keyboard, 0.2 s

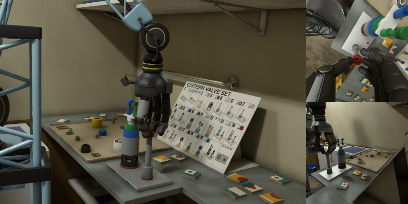R 8 271 960, 2 100 7, 45 -7 89, 23, tips 0 -23 175, 30 17 176, 0 24 178, -30 16 176. Base. Camera 447, 1 19 98, 100 -6 0

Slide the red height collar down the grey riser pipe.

> f3 x15
